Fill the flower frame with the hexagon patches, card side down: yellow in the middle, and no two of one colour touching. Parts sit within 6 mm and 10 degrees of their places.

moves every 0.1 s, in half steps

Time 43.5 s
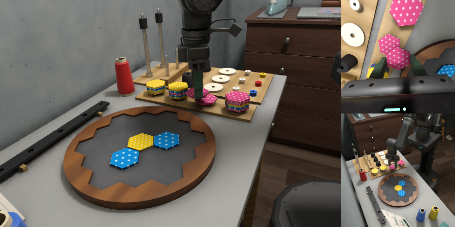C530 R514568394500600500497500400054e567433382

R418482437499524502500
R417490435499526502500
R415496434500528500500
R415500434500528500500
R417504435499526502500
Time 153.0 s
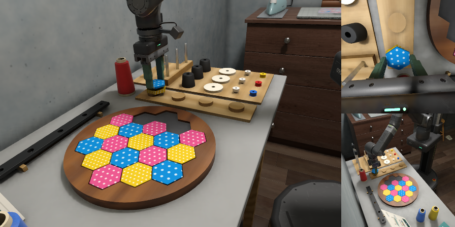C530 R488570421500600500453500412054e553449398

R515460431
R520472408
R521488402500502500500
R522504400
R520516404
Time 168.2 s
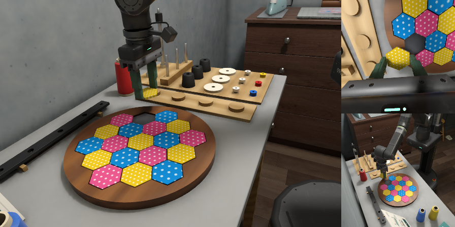C530 R483567393500600501450501414054e554449382

R492532432497496501500
R495532459
R497526480
R501514494
hold
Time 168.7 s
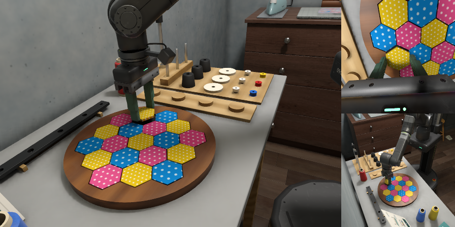C530 R482574382500600500451500413054e551454376

R502498501
hold
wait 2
R501502503
R501506503
hold
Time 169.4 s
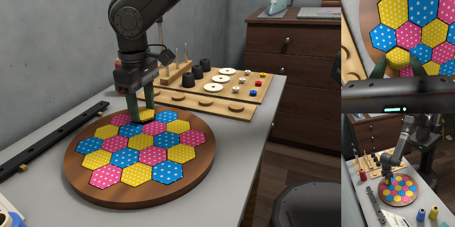C530 R482575382500600500451500413054e551454376

hold
hold
R504502502
R504506502
R502506501
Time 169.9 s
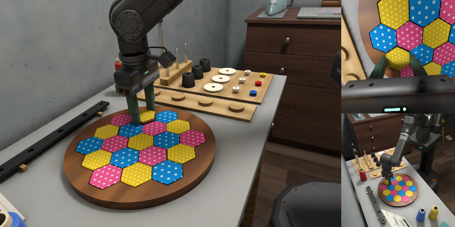C530 R482576383500600500451500413054e551455376

R502506501
hold
R503502499
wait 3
R502498501500500500510
hold
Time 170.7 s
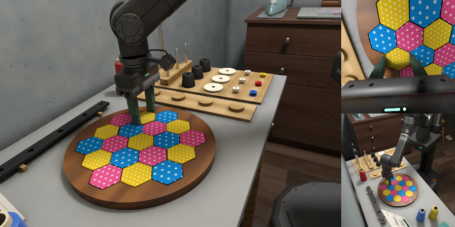C530 R482577382500600500451500413054e550456376

hold
hold
hold
hold
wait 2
R502482501
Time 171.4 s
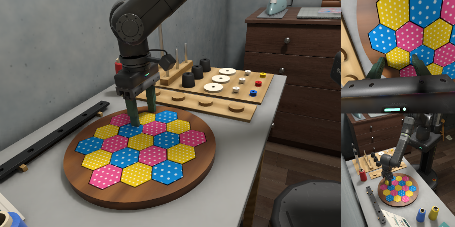C530 R482577382500600500451500413064e550456376

R502462501
R506438501
R511422501500500500540
R515412501500500500540
R524410502500500500540
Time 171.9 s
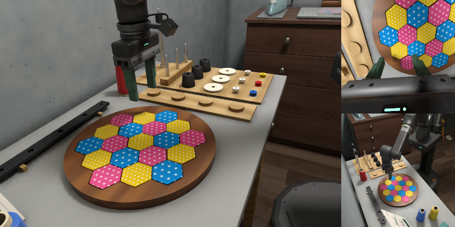C530 R483560382500600500451500413064e557445377

R535412503500500500540
R546418502500500500533
R551436503
R553454504
R544472503
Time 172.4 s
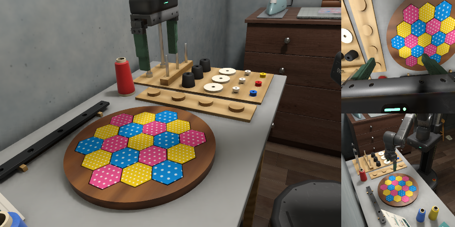C530 R496541383500600500451500413110e571430378

R533484502
R518494501
hold
hold
hold
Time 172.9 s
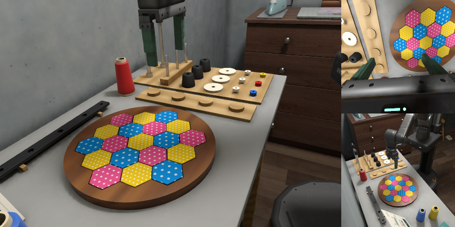C530 R499539383500600500451500413110e575427379

hold
hold
hold
hold
hold
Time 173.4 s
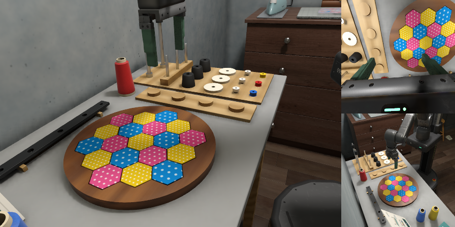C530 R499539383500600500451500413110e575427379

done
